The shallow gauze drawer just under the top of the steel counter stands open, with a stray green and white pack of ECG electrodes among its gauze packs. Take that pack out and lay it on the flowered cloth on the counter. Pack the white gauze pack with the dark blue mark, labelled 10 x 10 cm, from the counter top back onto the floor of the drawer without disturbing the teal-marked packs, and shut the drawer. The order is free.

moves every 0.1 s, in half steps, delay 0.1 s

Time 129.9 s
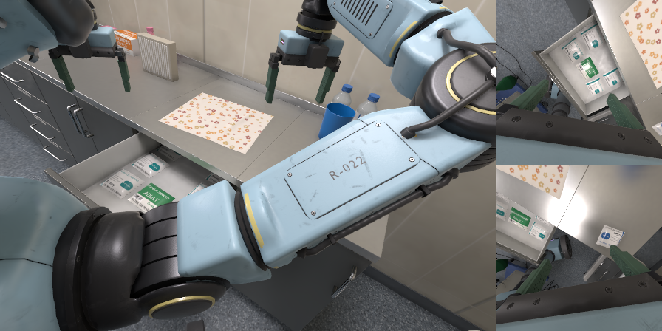C542 R531556368500600500597500523110e554521299 L418570382499600500598501521110e370527326

hold
R492518500503496503500 L489500502
R480544499507492507500 L470500506
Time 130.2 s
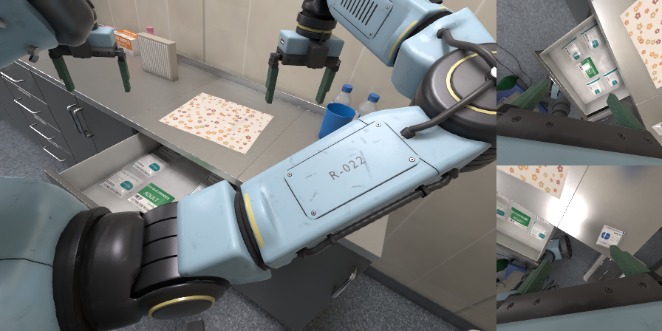C542 R531558368499600500597500524110e555522299 L417570382499600500598501521110e370527326

R469570496511488515500 L456500508
R461588495513486518500 L451500509
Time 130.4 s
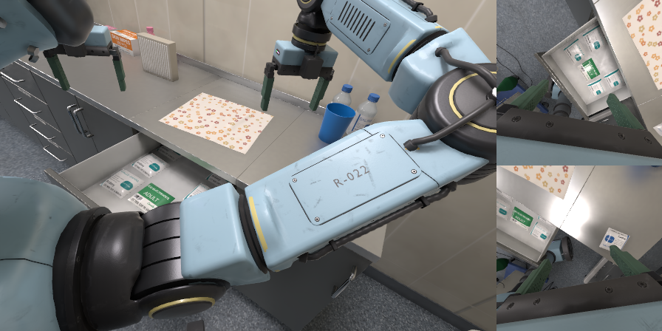C542 R527565367495600504596504528110e559529298 L412570383500600500598501521110e366527326

R459586497513486518500 L459500508
R463570498513488515500e525594501 L466500507
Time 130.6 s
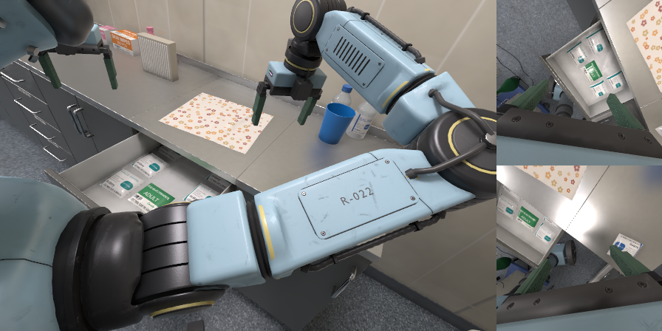C542 R523575367488599509594509533110e563541298 L407570384500600500598501521110e363527326

R466560498511488512500e515552489 L469500507
R458564498509488510500e508516482 L467500506
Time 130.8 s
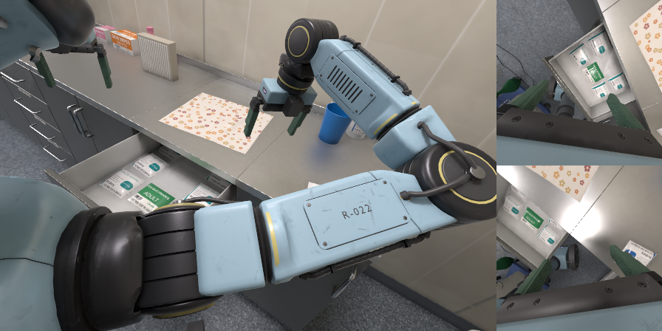C542 R519581367482598513592512538110e565548297 L404570385499600500598501521110e361527325

R445572499511486509500e505508487 L464500505
R432574503510484505500 L467500506
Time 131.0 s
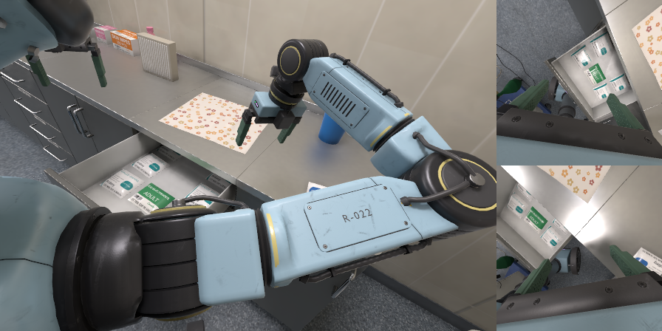C542 R513589367479596516589513543110e566549296 L400570386500600500598501521110e358527325

R423568505503484497500
R419562509499484490500e467648606
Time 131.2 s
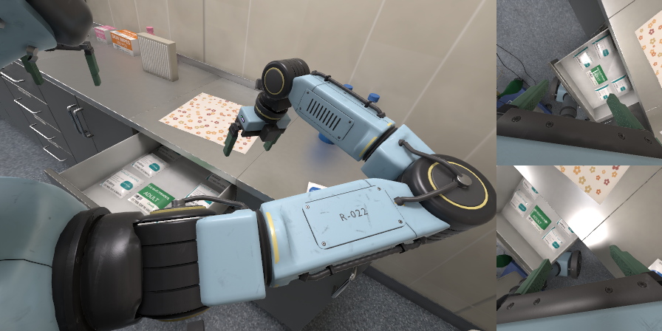C542 R505597367478596516586511549110e565558303 L398570386500600500598500521110e357528325

R414556513499484487500e443650612
R409548513499484487500e427612604
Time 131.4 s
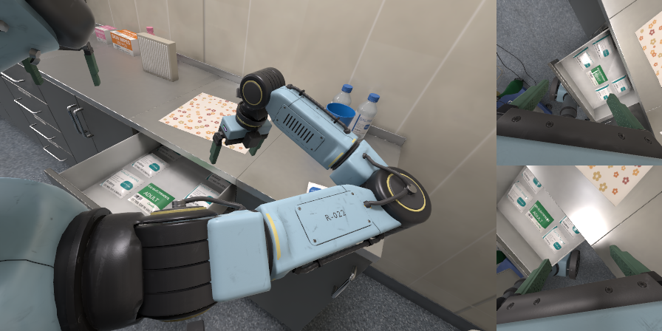C542 R496603369482597514584508554110e559575315 L398570386499600499598501521110e357528325

R406548510498484489500e427568589
R407550511496484487500e434532579
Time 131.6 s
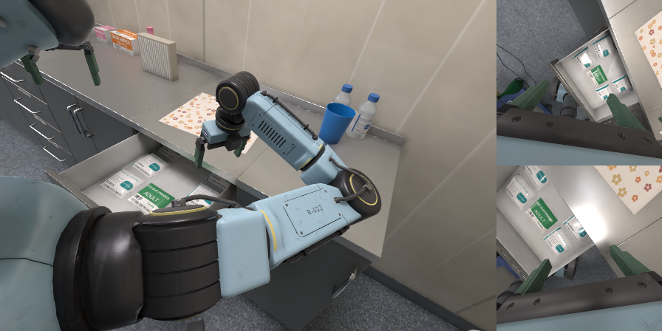C542 R486609370485598512581505559110e551583325 L398570386499600500598501521110e357528325

R410550512495484488500e433516572
R410550512496484490500e429516565
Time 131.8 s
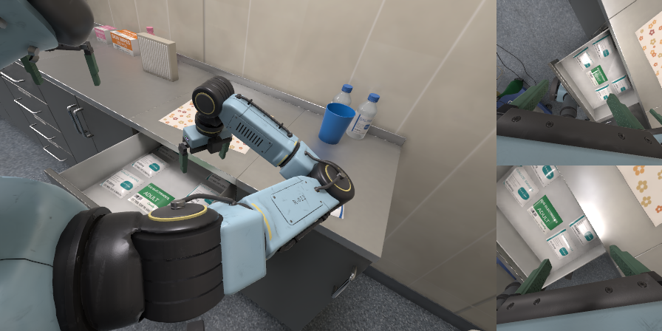C542 R476614371489599509577502563110e544584333 L398570386499600500598501521110e357528325

R409550510496482490500e426510562
R410550512496482493500e423512555
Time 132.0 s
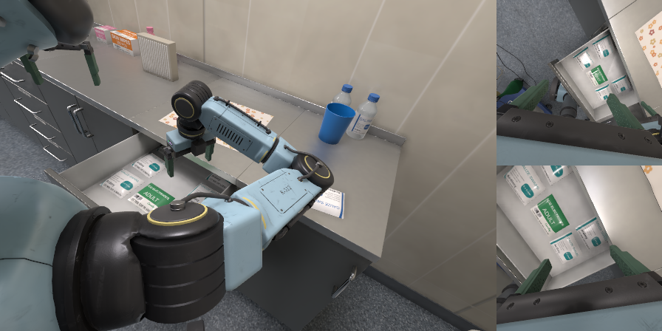C542 R466620372493599507573501568110e535586340 L398570386499600500598501521110e357527325

R409550513500484497500e425524542
R407552511501484501500
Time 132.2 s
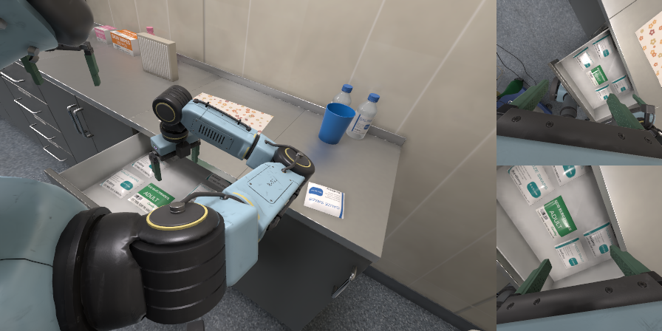C542 R456625374494600506569500573110e527588345 L398570386499600500598501521110e357528325

R410556512503484503500
R422566512503484503500
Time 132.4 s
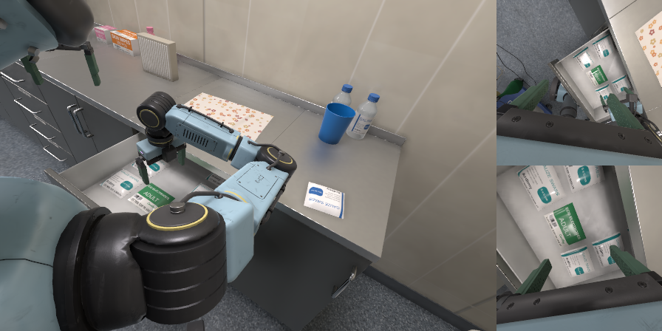C542 R446631375493600506564500577110e519592348 L398570386499600500598501521110e357528325

R437580509503484503500
R459582505501484504500
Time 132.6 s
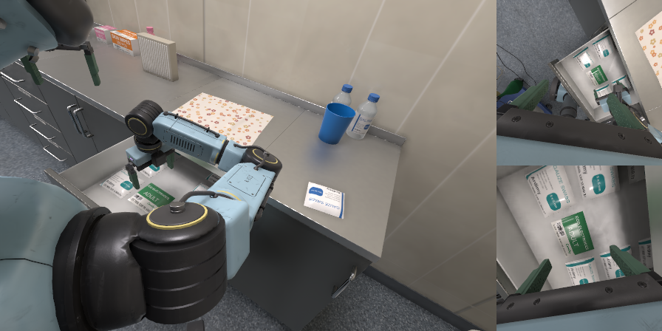C542 R439640376492599506559500581110e513596349 L398570386499600500598501521110e357528325

R479570503501488504500
R494548503501492501500
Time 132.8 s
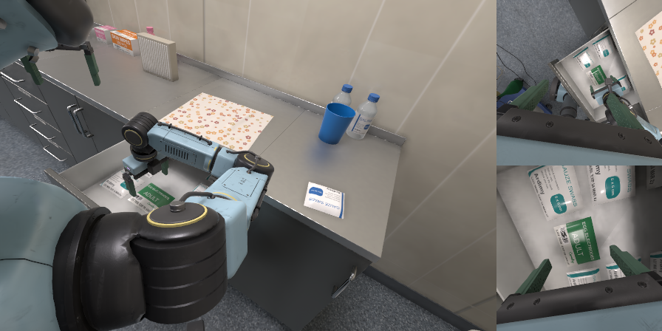C542 R436648376490599506555500584110e511599347 L398570386499600500598501521110e357528325

R499522501
R500508500
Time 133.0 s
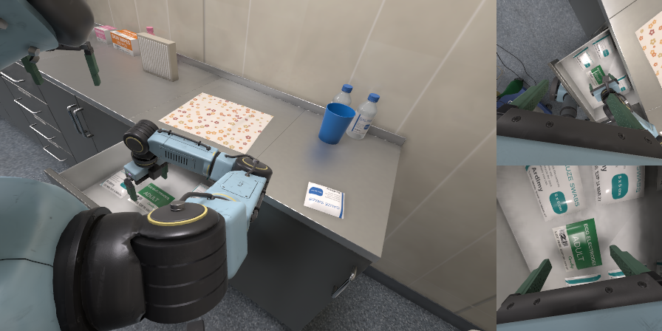C542 R436651376490599506553500585110e511600347 L398570386499600500598501521110e357528325

hold
hold
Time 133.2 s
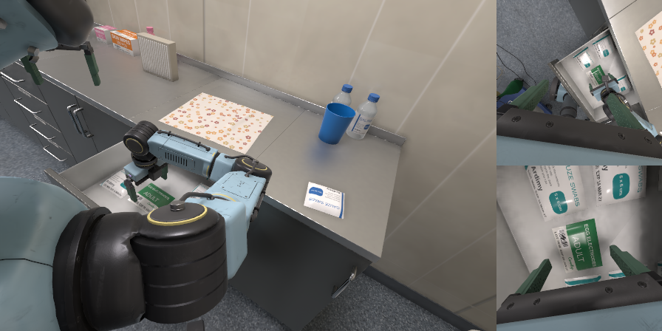C542 R436651376490599506553500584110e511600347 L398570386499600500598501521110e357528325

hold
R497520500
R494540500500498500500
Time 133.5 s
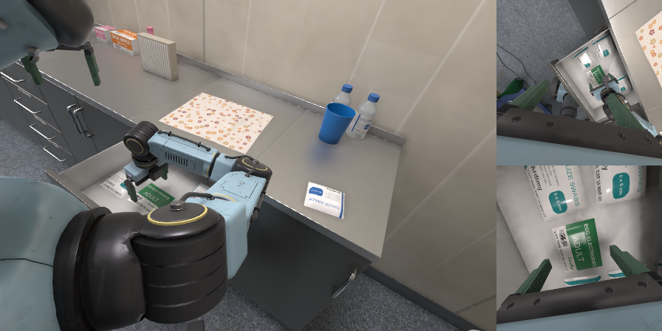C542 R436651376490599507554500584110e511601347 L398570386499600500598501521110e357528325

R494544497
R496538498
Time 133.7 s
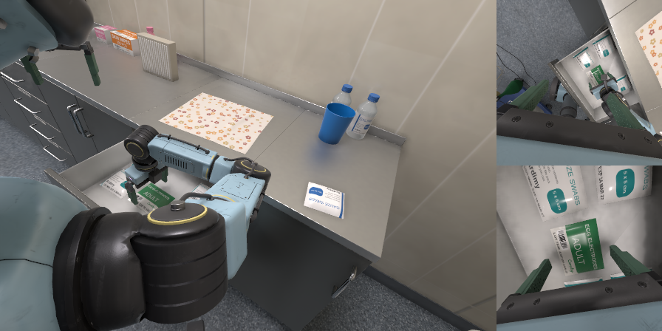C542 R435657376490599506553500585110e510603346 L398570386499600500598501521110e357528325

R499534501
R499528501
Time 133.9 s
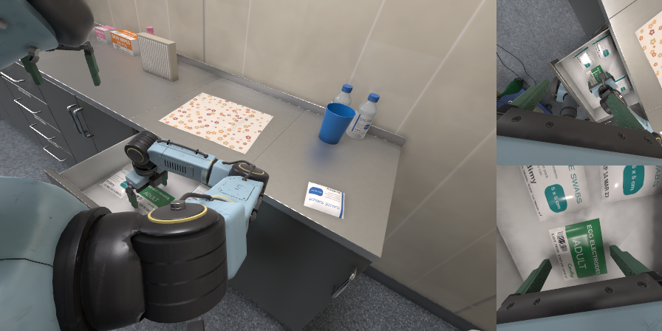C542 R435661376490599506553500585110e509604345 L398570386499600500598501521110e357528325

R500518500
hold
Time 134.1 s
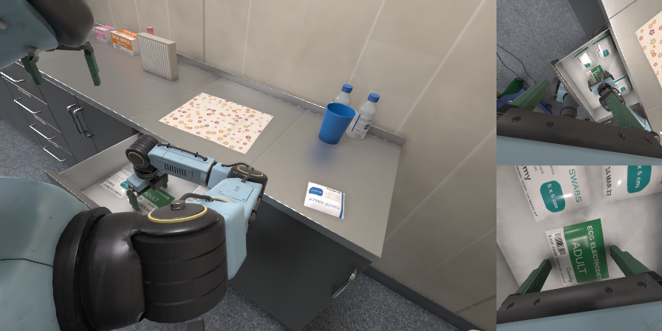C542 R435663376491599506553500585110e509605345 L398570386499600500598501521110e357528325

hold
R500498500501500501497
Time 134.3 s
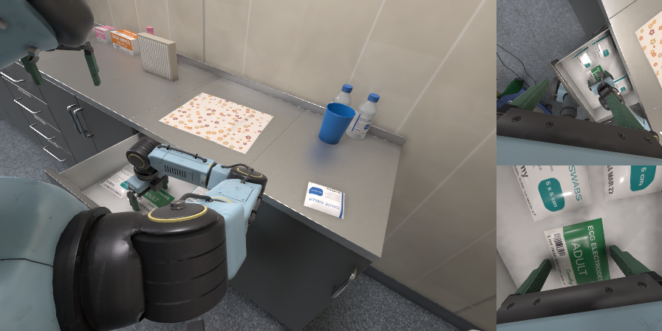C542 R435664376490599506553500585110e509605344 L398570386499600500598501521110e357528325

hold
R501500499500500500497
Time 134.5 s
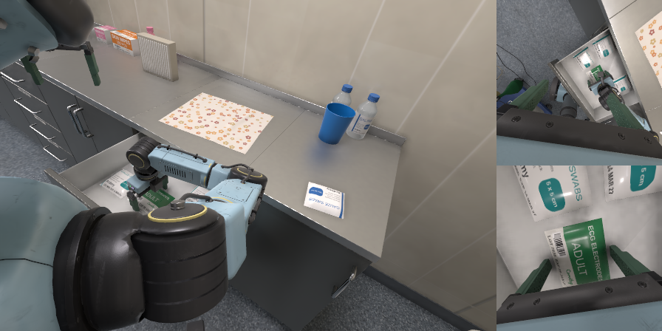C542 R435664376490599507553500585107e509605344 L398570386499600500598501521110e357528325

hold
R500500500500500500497
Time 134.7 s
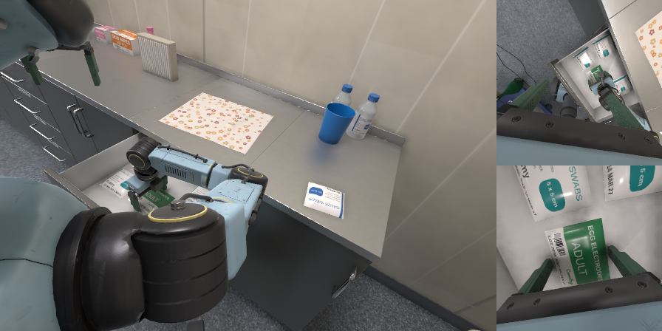C542 R435664376490599507553500585104e509605344 L398570386499600500598501521110e357528325

hold
R500500500500500500497
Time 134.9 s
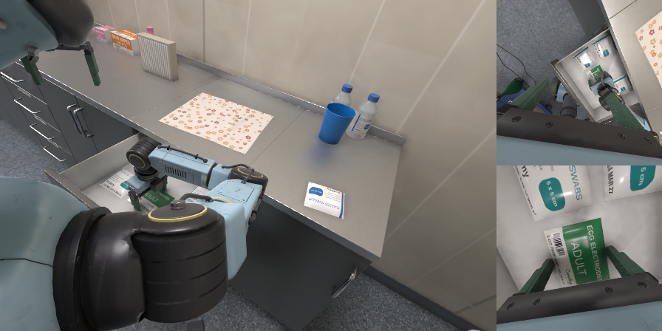C542 R435664376490599507553500585101e510605344 L398570386499600500598501521110e357528325

hold
R500496500500500500497
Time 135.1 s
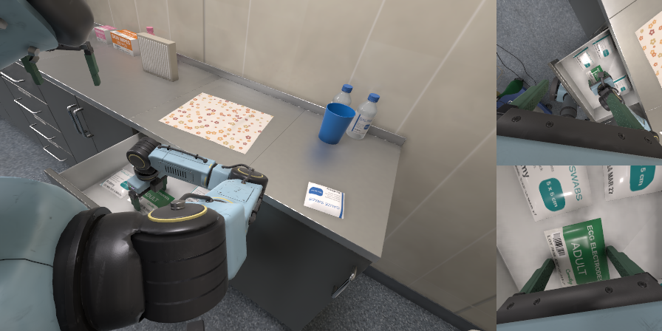C542 R435664376490599507553500585099e510605344 L398570386499600500598501521110e357528325

R500476500
R500450500500498500500
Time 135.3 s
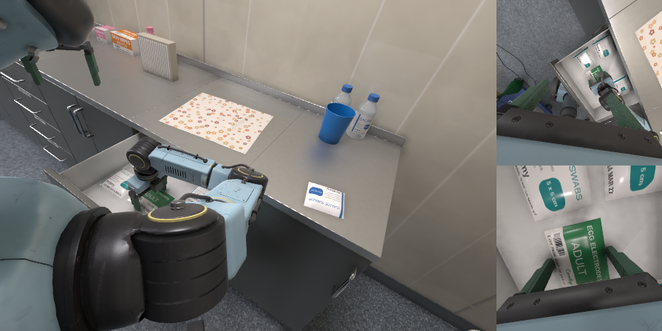C542 R435663376490599507553500585099e510605345 L398570386499600500598501521110e357528325

R500426500
R503412500500498500500e506460522
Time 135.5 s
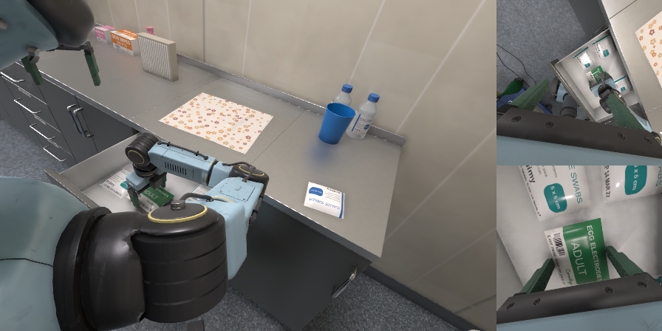C542 R435656376490599507552500585098e510602346 L398570386499600500598501521110e357528325

R506406503499496499500
R511408506499496499500
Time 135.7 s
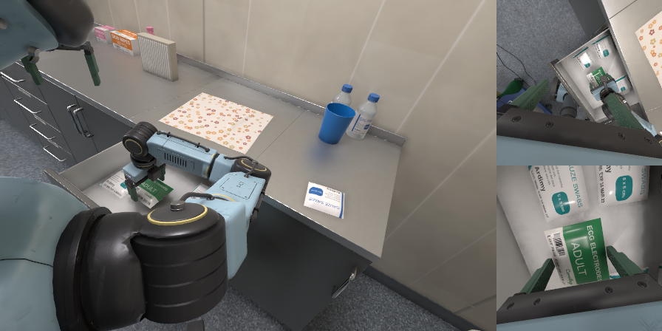C542 R435646376490599507551500586098e511597349 L398570386499600499598501521110e357528325

R518412514500496500500
R525422518
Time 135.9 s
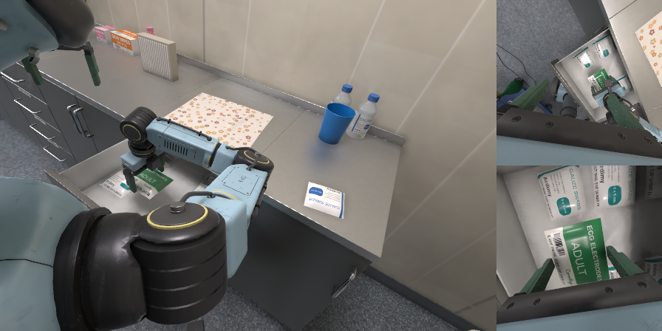C542 R437636377490599506550500587098e512593350 L398570386500600499598501521110e357528325

R526438520500498500500
R523458517
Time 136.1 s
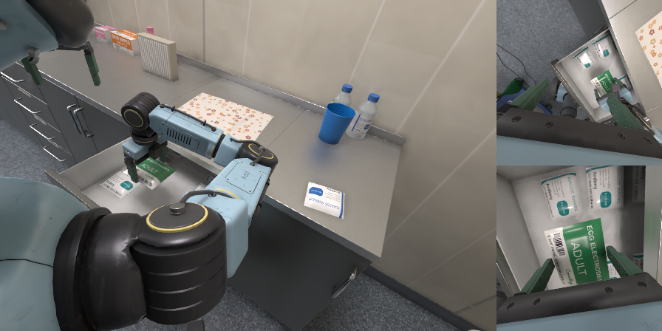C542 R439628379489599506549500587098e514589351 L398570386499600500598501521110e357528325

R514480512
hold
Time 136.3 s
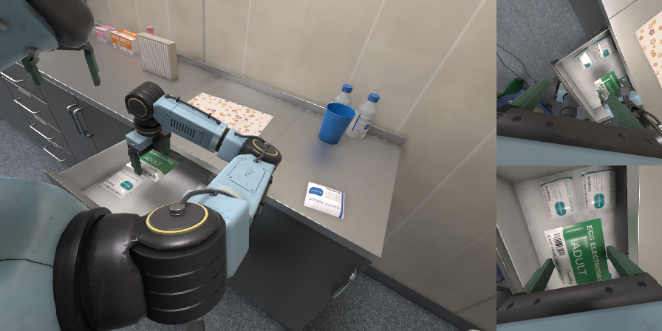C542 R442624381489599506549500587098e515588351 L398570386499600500598501521110e357528325

hold
hold
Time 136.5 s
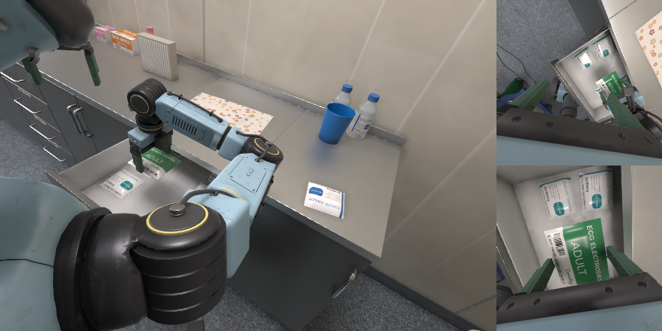C542 R442624381489599506549500587098e515588351 L398570386499600500598501521110e357528325

R516482512500498500500
R536464527
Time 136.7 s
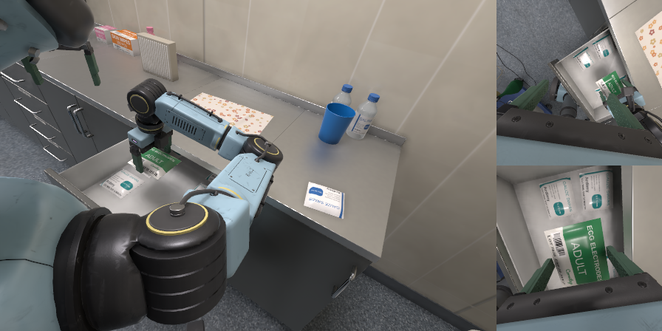C542 R443623382489599506548500588098e515587351 L398570386500600500598501521110e357528325

R559462547500496500500
R574474560
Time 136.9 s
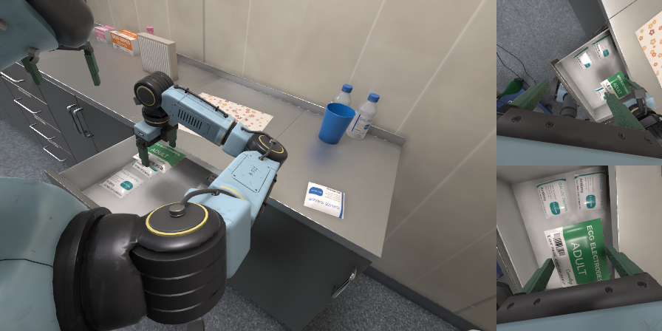C542 R449618387489599506547500588098e518584351 L398570386500600500598501521110e357528325

R582486566500496500500
R582492569500496500500
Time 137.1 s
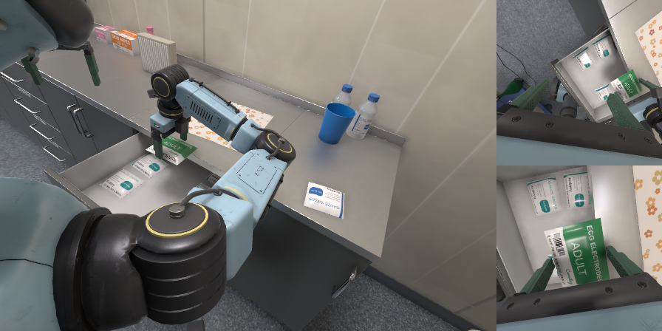C542 R458617394489599506546500589098e523582350 L398570386500600500598501521110e357528325

R582494569500496500500
R583496567500496500500
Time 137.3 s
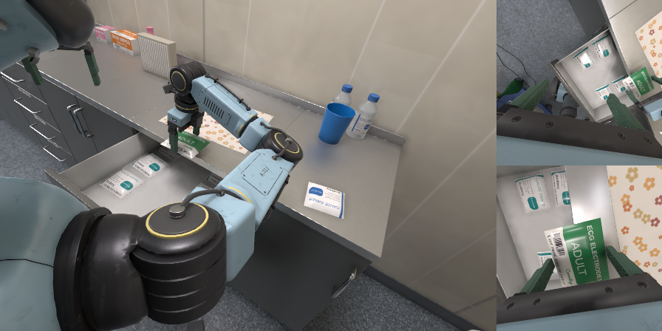C542 R467616402489599505544500590098e525580349 L398570386500600500598501521110e357528325

R585498569
R583498570501496499500
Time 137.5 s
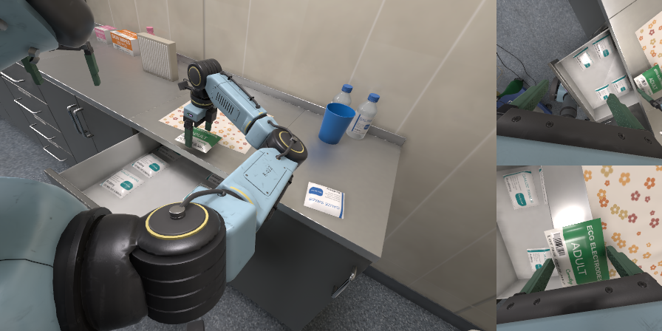C542 R477616409489599505544501590098e526579349 L398570386499600500598501521110e357528325

R582500569501496499500e498478504
R580502567501496499500e490476509
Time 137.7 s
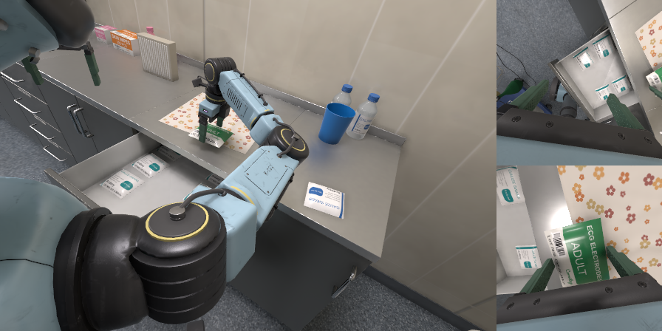C542 R486616416489599505542500591098e526577349 L398570386499600500598501521110e357528325

R572512561e483482511
R556522549501498499500
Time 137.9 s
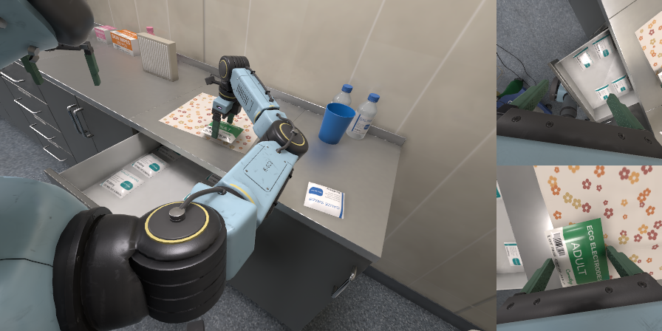C542 R494618423489599504541501591098e524574351 L398570386499600500598501521110e357528325

R531528528
R509532510500498500512
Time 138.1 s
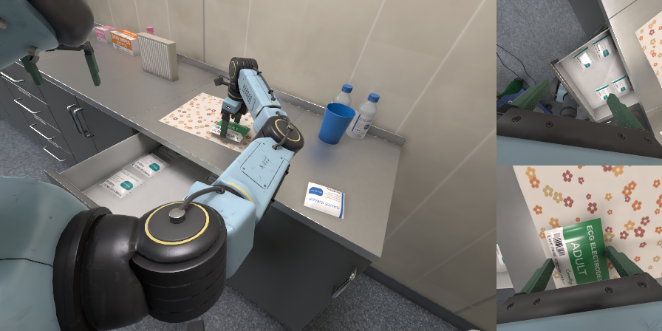C542 R498621426489599505540500592098e522574352 L398570386499600500598501521110e357528325

R500522500500500500500
hold
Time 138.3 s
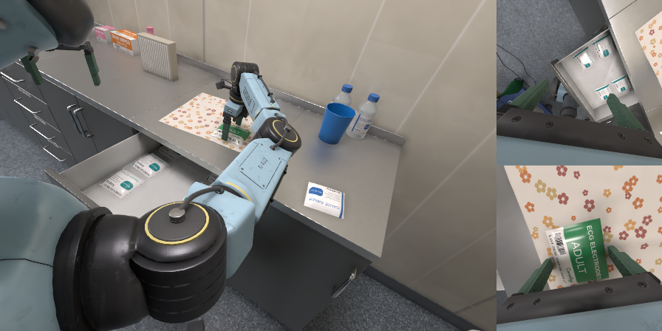C542 R498623426489599504540501592110e522575352 L398570386499600500598501521110e357528325

R499500501
hold
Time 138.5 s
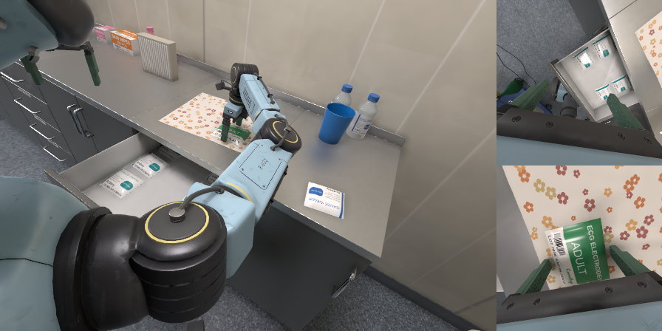C542 R498623426489599505540500592110e522575352 L398570386499600500598501521110e357528325

hold
hold
R504470496
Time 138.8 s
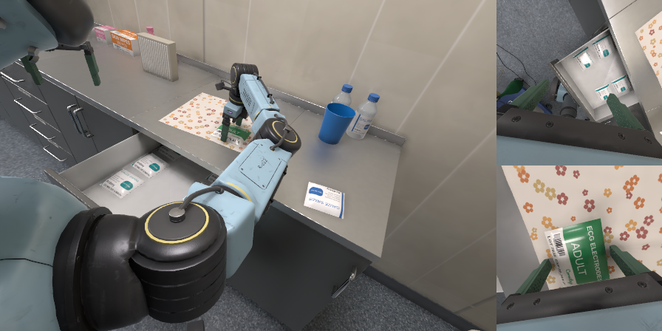C542 R498623426489599505540500592110e522575352 L398570386499600500598501521110e357528325

R512444486
R537448463500498497500
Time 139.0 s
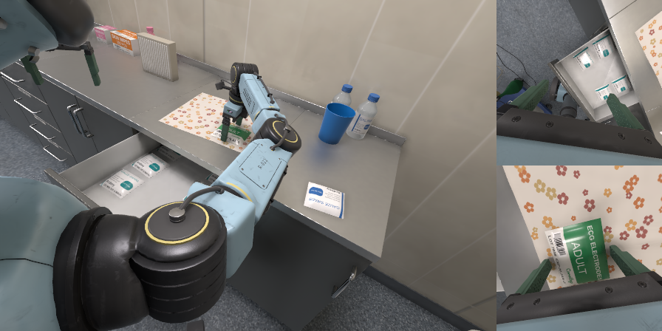C542 R499619426489599505540500592110e524573351 L398570386499600499598501521110e357528325

R561470439499498496500
R576486426497498497500
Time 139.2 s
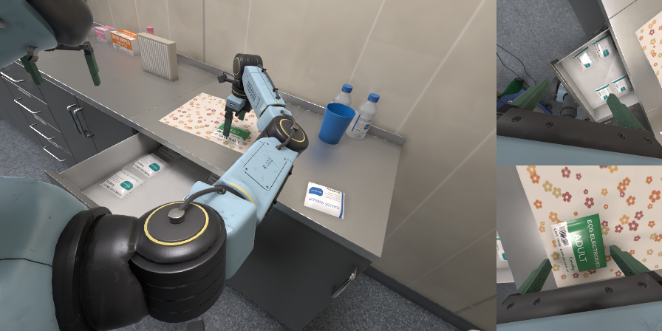C542 R503614421490599505539499592110e532573346 L398570386500600499598501521110e357528325

R578494423497498497500
R578500423497498497500
